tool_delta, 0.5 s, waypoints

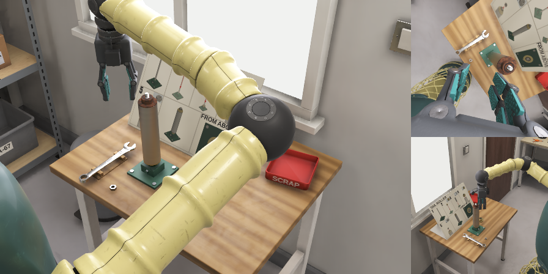R -211 647 1010, 0 100 0, 100 0 7, 52. Camera 962, 0 62 78, 100 -1 0

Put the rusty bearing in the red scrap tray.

R536562511500500500500
